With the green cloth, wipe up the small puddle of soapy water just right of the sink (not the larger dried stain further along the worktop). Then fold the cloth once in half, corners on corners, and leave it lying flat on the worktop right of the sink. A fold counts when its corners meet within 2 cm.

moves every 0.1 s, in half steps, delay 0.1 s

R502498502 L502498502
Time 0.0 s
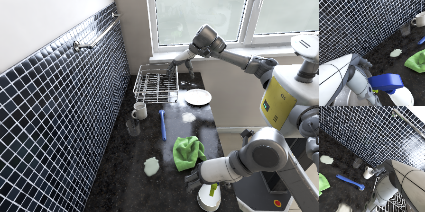C540 R520616441500600500400500505104t509490633i525612635m507613635r489613631e567609516 L528640313500600500600500494104t509510633i525388635m507387635r489387631e607645268

R502496502 L502494502
R502490502e500492498 L502488502e496492501
R503480503e500482500 L502478502e498482500
R505468503e498474500 L505468503e498472502
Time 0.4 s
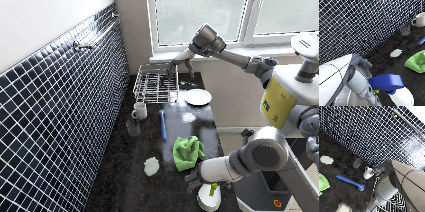C540 R520614441500600500400500505104t509490633i525612635m507613635r489613631e567607516 L528638313500600500600500494104t509510633i525388635m507387635r489387631e607643268

R505460503e498466498 L505460503e498464502
R502454502e497458497 L502454502e496458501
R502446502e499454496 L502446502e494452501
R502448502e499454496 L502446502e494452501
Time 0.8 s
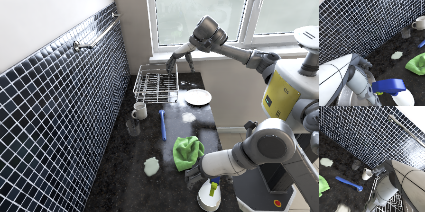C540 R520606441500600500400500505104t509490633i525612635m507613635r489613631e567600515 L528630313500600500600500494104t509510633i525388635m507387635r489387631e607636268

R503454503e500460498 L502452502e494458501
R503460503e498464498 L502460502e497464503
R502458502e498462498 L503456503e497460503
R502454502e498458498 L503452503e496456501
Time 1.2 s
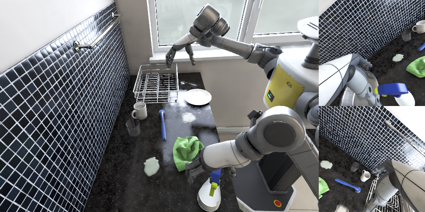C540 R520595441500600500400500505104t509490633i525612635m507613635r489613631e567589515 L528619313500600500600500494104t509510633i525388635m507387635r489387631e607624269

R503454503e500458498 L502452502e496456501
R505460503e500464498 L502460502e496464501
R502466502e498470498 L502466502e497468503
R502462502e498464498 L503462503e497464503
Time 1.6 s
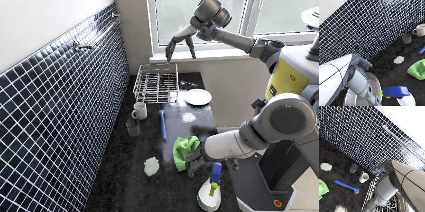C540 R520587441500600500400500505104t509490633i525612635m507613635r489613631e567580515 L528610313500600500600500494104t509510633i525388635m507387635r489387631e607616269

R502456502e498458498 L503454503e496458501
R505452503e500458498 L505452503e496456501
R505460503e500464498 L504458501e496462501
R503466503e498470500 L502466502e497468503
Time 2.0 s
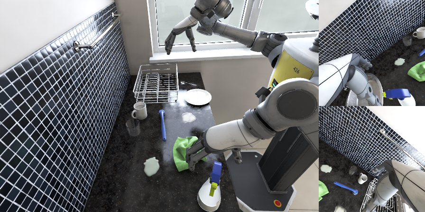C540 R520578441500600500400500505104t509490633i525612635m507613635r489613631e567571515 L528601313500600500600500494104t509510633i525388635m507387635r489387631e607607268

R500460502e498464498 L502460502e497464503
R502456502e498458498 L502454502e497458503
R505454503e500458498 L503452503e496456501
R505460503e500464498 L505458503e496462501
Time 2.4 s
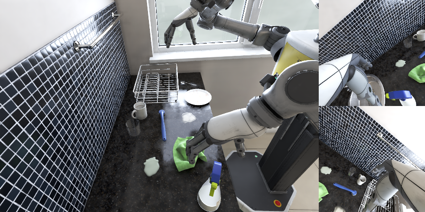C540 R520569441500600500400500505104t509490633i525612635m507613635r489613631e567563515 L528593313500600500600500494104t509510633i525388635m507387635r489387631e607598269

R503464503e498468498 L505464503e497468503
R503462503e498466498 L502462502e497464503
R502458502e498462498 L500458502e497460503
R502456502e498460498 L502454502e496458501
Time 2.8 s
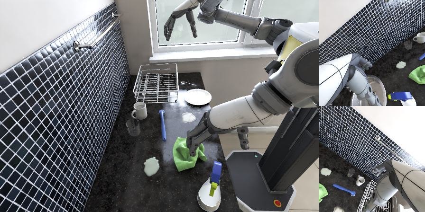C540 R520561441500600500400500505104t509490633i525612635m507613635r489613631e567554515 L528585313500600500600500494104t509510633i525388635m507387635r489387631e607590268

R505460503e498462500 L505458503e498460500
R505468503e498466502 L505466503e500466500
R503476503e498476500 L503476503e498478500
R503486503 L502488502
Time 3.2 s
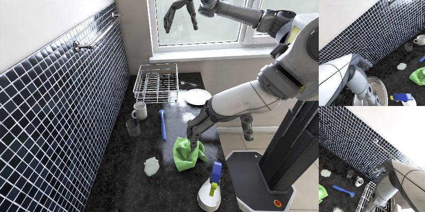C540 R520554441500600500400500505104t509490633i525612635m507613635r489613631e567547516 L528578313500600500600500494104t509510633i525388635m507387635r489387631e607583268

R502496502 L502496502
hold
hold
hold
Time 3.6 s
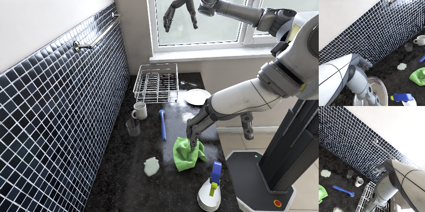C540 R520554441500600500400500505104t509490633i525612635m507613635r489613631e567547515 L528578313500600500600500494104t509510633i525388635m507387635r489387631e607582268

L502514518t500498500i500502500m500502500r500502500e505494497
L499536535500502500500t501495501i500505501m500505500r500505500e507494496
L496560550500504498500t501492500i500508500m500508500r500508500e497514503
L494576560t502491500i500509500m500510500r500510500
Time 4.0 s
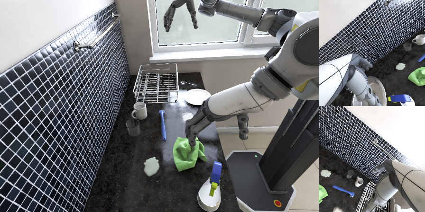C540 R520554441500600500400500505104t509490633i525612635m507613635r489613631e567547516 L527585319501600500600499493096t510505634i525393636m506392635r489392631e608583268

L492584567500504498500t502490500i500510500m500511500r500511500
L492584569t502490500i500510500m500511500r500511500
L495584571500504500500t502489500i500511500m500511500r500511500
L497586570500504498500t502489500i500511500m500511500r500511500
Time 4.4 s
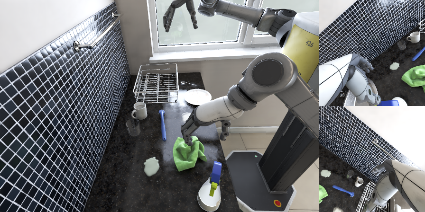C540 R520554441500600500400500505104t509490633i525612635m507613635r489613631e567547515 L525601331502600499600498491074t511494634i525404636m506404635r489404631e604590271

L494586569502504498500t502489500i500511500m500511500r500511500
L494584569502504498500t500497500i500502500m500501500r500506500
L494584569500504500500t501484498i499509499m500504499r500505500
L493586571500504500500t500501500i500502500m500502500r500501500
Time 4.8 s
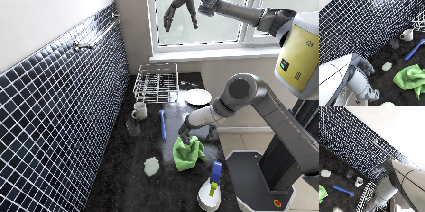C540 R520554441500600500400500505104t509490633i525612635m507613635r489613631e567547515 L524620345504600499599496488054t513484634i525414636m506413635r489415631e599603278

L494586569500504498500t500498500i500504500m500505500r500503500
L494584569500504498500t500499500i500502500m500501500
L494584569500504498500t501480497i500511498m500504499
L494586569500504500500t500501500i501500500m500501500
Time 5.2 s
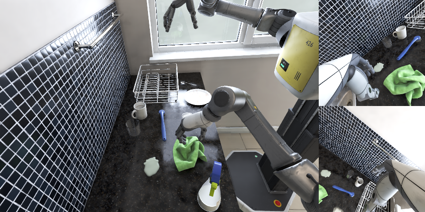C540 R520554441500600500400500505104t509490633i525612635m507613635r489613631e567547515 L522639360506600499599494485044t514478633i524420635m506417635r489418631e594616287

L494586569500504500500t499505501m500501501e493570565
L494586569500504498500i500494501m500500501e496568568
L494584567
L493578561500504500500t500501500
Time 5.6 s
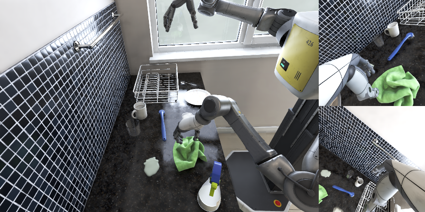C540 R520554441500600500400500505104t509490633i525612635m507613635r489613631e567546515 L520658375508600498598492483044t514479634i525419635m506418636r489418631e592629300

L496564548
L497544533
L499522516
hold
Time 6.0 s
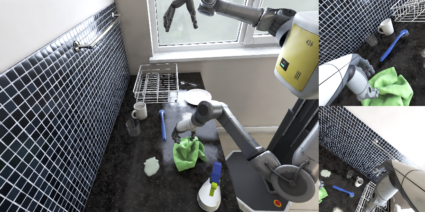C540 R520554442500600500400500505104t509490633i525612635m507613635r489613631e567546515 L519671384508600498598492481045t514480634i525419635m506419636r489418631e592637310

L502498500500500500500
hold
hold
R502498502
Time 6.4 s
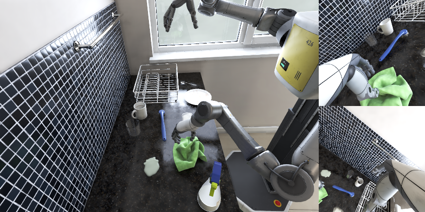C540 R520554442500600500400500505104t509490633i525612635m507613635r489613631e567547516 L519671384508600498598491481045t514480634i525419635m506419636r489418631e592637310

hold
L504496499
hold
hold
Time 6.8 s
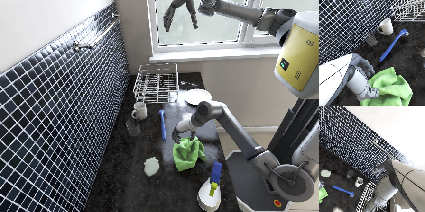C540 R520554442500600500400500505104t509490633i525612635m507613635r489613631e567546516 L519671384508600498598492481045t514480634i525419635m506419636r489418631e592637310

hold
L502516500t500497500i500503500m500504500r500504500
L500534500t501495500i500505500m500505500r500505500
L500538500
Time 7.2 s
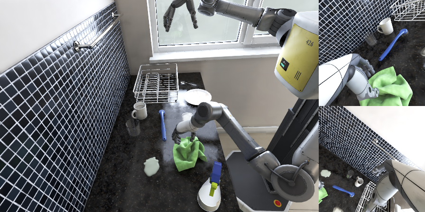C540 R520554442500600500400500505104t509490633i525612635m507613635r489613631e567546516 L519674384508600498598491481040t514478634i525422635m506422636r489421631e593638310

L500532500t501490498i500505499m500503499
L502528500t500501500i500501500m500501500
L504526501t500498500i500502500m500502500r500502500
L504524501t499503501i500499500m500499500r499500500
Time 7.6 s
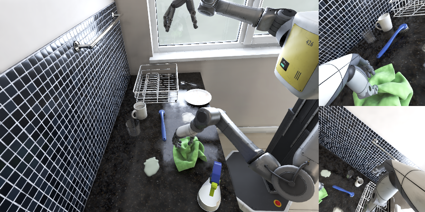C540 R520554442500600500400500505104t509490633i525612635m507613635r489613631e567546516 L519680384508600498598491481032t515473633i525425635m506424635r489423631e595640311

L502524500i500499500r500499500
L500524500m500499500r500499500
L502524502
L502524500
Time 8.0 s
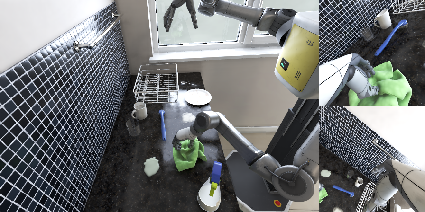C540 R520554442500600500400500505104t509490633i525612635m507613635r489613631e567546516 L519687384508600498598491481034t515474634i525424635m506424635r489423631e597643312

L502522500
L502512502
Lt500501500
hold
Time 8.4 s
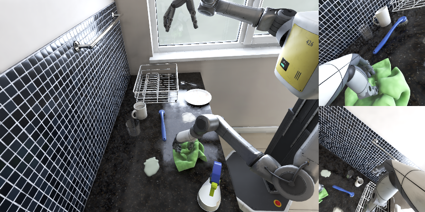C540 R520554442500600500400500505104t509490633i525612635m507613635r489613631e567546516 L519690384508600498598491481034t514474634i525424635m506424635r489423631e598644313

L502500500t500499500m500502500r500502500
Lt501496500i500504500m500505500r500505500
hold
Lt501496500m500505500r500505500
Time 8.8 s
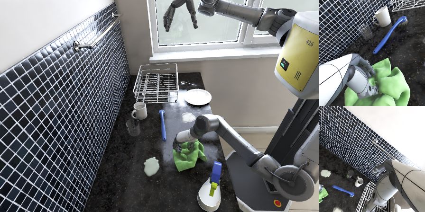C540 R520554442500600500400500505104t509490633i525612635m507613635r489613631e567546516 L519690384508600498598491481030t515473634i525426635m506427635r489426631e598644313

Lt501497500i500504500m500505500r500505500
Lt500497500m500505500r500505500
Lt501497500i500504500m500505500r500505500
Lt501496500i500504500m500505500r500505500
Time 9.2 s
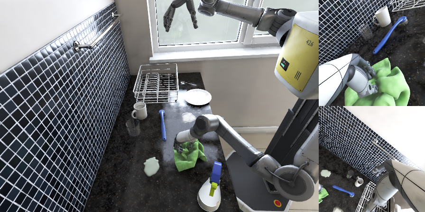C540 R520554442500600500400500505104t509490633i525612635m507613635r489613631e567546516 L519690384508600498598491481021t515470634i525431635m506434635r489433631e598644313

Lt501496500i500504500m500505500r500505500
Lt501496500i500504500m500505500r500505500
Lt501495500i500504500
Lt501495500i500504500
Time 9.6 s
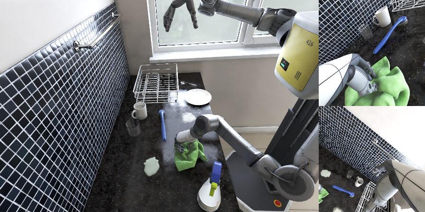C540 R520554442500600500400500505104t509490633i525612635m507613635r489613631e567546516 L519690384508600498598491481014t516467634i525435635m506439636r489438631e598644313

Lt501494500i500505500
Lt501494500
Lt501489497i499505498m500504498r500503500
Lt503474490i498513495m500510496r500506500
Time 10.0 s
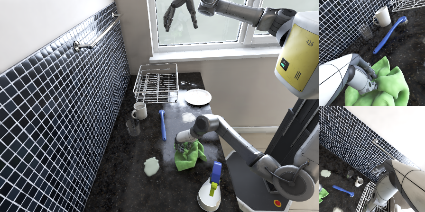C540 R520554442500600500400500505104t509490633i525612635m507613635r489613631e567546516 L519690384508600498598491481009t516464635i525439636m506439636r489439631e598644313

Lt504466485i497517493m499512495r500507500
Lt503474488i498513494m499510496
Lt502478491i498512495m500507497
Lt502482493i499510496m500505498
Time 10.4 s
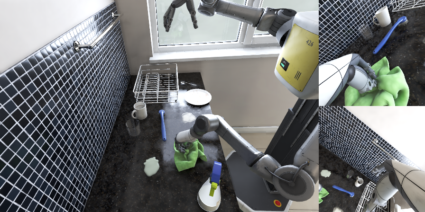C540 R520554442500600500400500505104t509490633i525612635m507613635r489613631e567546516 L519690384508600498598491481000t517457633i524441634m506444634r489446632e598644313

Lt501486495i499508497m500504498
Lt501490497i499506498m500503499
L500500498500500502500t500495498i499504499m500502499r500501500
L490500482499496506500t500497499i499503499m500502500e500496492
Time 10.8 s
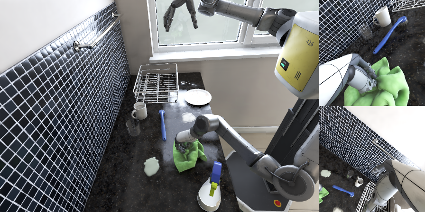C540 R520554442500600500400500505104t509490633i525612635m507613635r489613631e567547516 L519690384508600498598492481000t517458633i525441635m506443635r489446632e598644313

L476500462497492513500t500498500i499502500m500501500e505496487
L464500444494488520500t500498500e513500485
L458500435493484524500t500499500i500501500e516502486
L453500434493484526500
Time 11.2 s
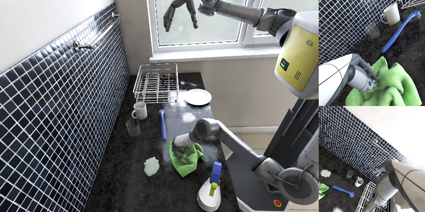C540 R520554442500600500400500505104t509490633i525612635m507613635r489613631e567547515 L511689374496600495599504489001t517459634i525441636m506443635r489447632e600643309

L450500439493484526500r500501500
L446500450493484524500
L447502462493486524500t500499500
L445502473492486522500
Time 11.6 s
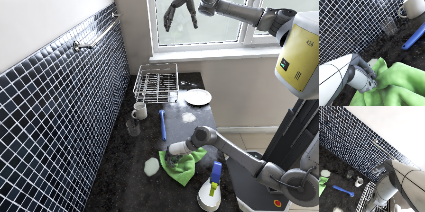C540 R520554442500600500400500505104t509490633i525612635m507613635r489613631e567547515 L499689363480597489598520500001t517459634i525441636m506443635r489448632e601645310

L444502477494488522500
L441502482494488522500e476504534
L441502482494488520500
L442502486495492513500
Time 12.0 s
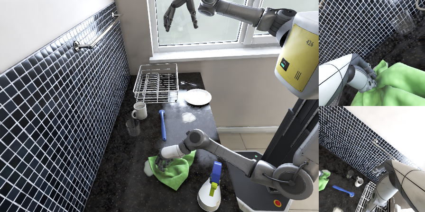C540 R520554442500600500400500505104t509490633i525612635m507613635r489613631e567547515 L487689359469594484594532507000t517459634i525441636m506444635r489448632e599646315

L443502490498496509500
L443502494
L445500493
L445502493498498502500
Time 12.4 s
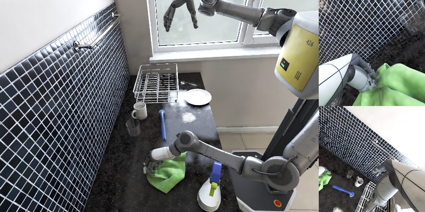C540 R520554442500600500400500505104t509490633i525612635m507613635r489613631e567547515 L474689357465592482593537509000t517458634i525440636m506444635r489448632e590643323

L450502494
L474500502
L504502509
L532502514e512508491
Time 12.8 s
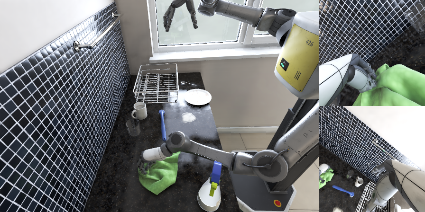C540 R520554442500600500400500505104t509490633i525612635m507613635r489613631e567547515 L467689358465592481592537509000t517458634i525440636m506444635r489448632e586642327

L549500518t500501500
L556500521
L554500521
L539500520
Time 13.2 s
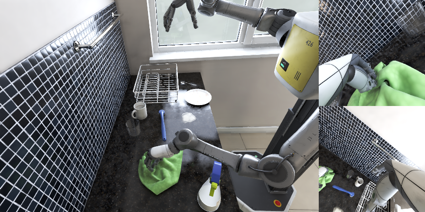C540 R520554442500600500400500505104t509490633i525612635m507613635r489613631e567547515 L476690361465592481592538509000t517458634i525440636m506444635r489448632e591645324

L519500521
L489500517
L462500514
L447500511
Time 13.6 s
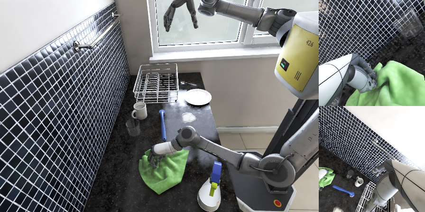C540 R520554442500600500400500505104t509490633i525612635m507613635r489613631e567547515 L478690365465592481592537509000t517459634i525441635m506444635r489448632e593647325

L449498511
L461496508
L478496505
L512498497e500496492
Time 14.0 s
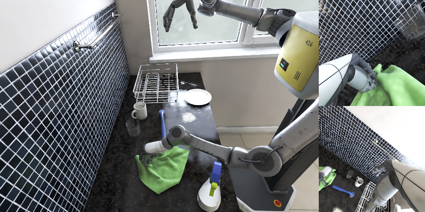C540 R520554442500600500400500505104t509490633i525612635m507613635r489613631e567547515 L467690367465592481592537509000t517459634i525441635m506444635r489448632e584643333

L541496491
L557498488
L557498488
L547500488
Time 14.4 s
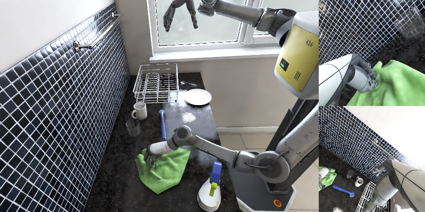C540 R520554442500600500400500505104t509490633i525612635m507613635r489613631e567547516 L476690365465592481592538509000t517459634i525441635m506444635r489448632e589645328

L530500486
L496500482
R502502500t500501500i500499500m500498500r500498500 L467500480
R502520500t500504501i500498501m500499500e504502509 L451498480
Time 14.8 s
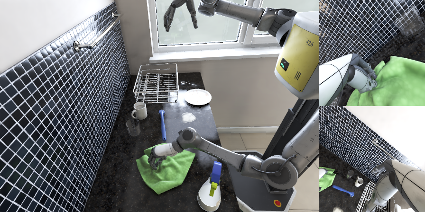C540 R520554442500600500400500505104t509490633i525612635m507613635r489613631e567547515 L478690362465592481592538509000t517459634i525441635m506444635r489448632e594646324

R502542498t500514503i500492502m500495500r500495500e511500522 L449496482
R503566497500500502500t501504500i500497500m500498500r500498500e519492533 L451496482
R503586497t500503500i500496500m500495500r500495500e519494533 L457496482
R503596497498500502500i500499499m500495500r500495500e509520525 L491494488
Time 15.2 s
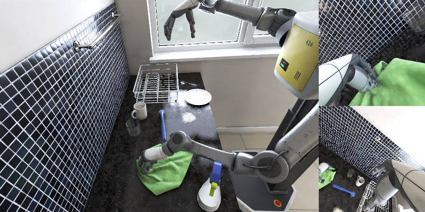C540 R520568441499600501400499505093t510498634i525606636m507609635r489609631e570545521 L466690357465592481592537509000t517459634i525441635m506444635r489448632e585641328

R503600495t500502499i500497499r500495500e497548515 L530496496
R503602493i500496500m500495500r500495500e492562510 L551498501
R503600493498500502500t501504500i500495500m500495500r500495500 L558498504
R503602495t501505500i500494500m500495500r500495500 L558500504e533514474
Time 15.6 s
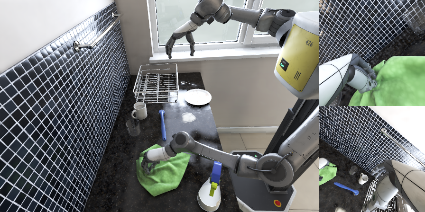C540 R520590440498600500400498505085t510500634i525602635m506602635r489602631e570556524 L474690357465592481592538509000t517459634i525441635m506444635r489448632e591644323

R503602495t501507500i500494500m500494500r500495500 L557500506500502498500
R503602493500500502500t501509500i500495500m500495500r500495500 L559498510503506493500
R501600494t501505500i500494500m500494500r500494500 L560498512503508487500
R503602495t501504500i500495500m500495500r500495500e499568496 L563498515504512483500
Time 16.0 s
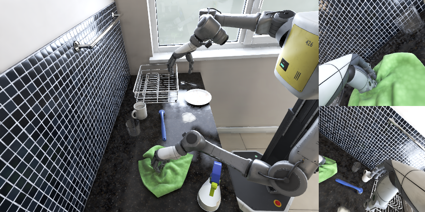C540 R519612438497600500400497505070t512509634i525594635m506595635r489595631e568570524 L487690359468593484594533507000t517459634i525441635m506444635r489448632e599646316

R503602495498500502500t501505500i500494500m500494500r500494500e501562496 L561498518506514480500
R503600495t501508500i500495500m500492500r500495500 L559498520506514480500
R501602496498500502500t501505500i500494500m500494500r500494500 L558498522506514478500e504484472
R501602496t501506500i500492500m500493500r500492500 L560498530507514476500e501480477
